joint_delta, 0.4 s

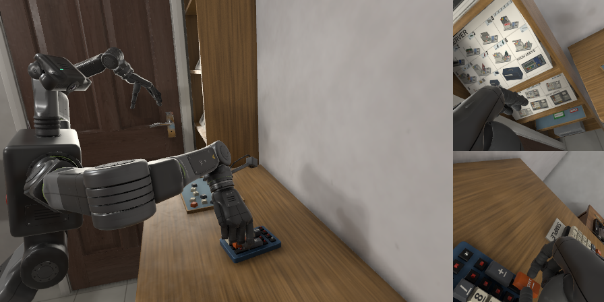R joints 137 70 -130 114 73 -107 131, 415 -458 37, 0 0 -100, -8 -100 0, 5, tips 18 32 107, 18 61 108, 6 45 63, -10 42 56, -22 41 51. L joints 5 128 43 110 115 -77 42, 406 273 310, 0 0 -100, -100 0 0, 96, tips 15 12 123, 21 -106 124, 4 -106 125, -13 -107 122, -28 -104 102. Torso joints 191. Base. Camera 118 -959 451, 46 84 -29, 87 -49 -5

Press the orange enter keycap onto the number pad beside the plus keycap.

R497498501501500502502495t500510495i502490494m500500500r500500500l501500500 B500500500
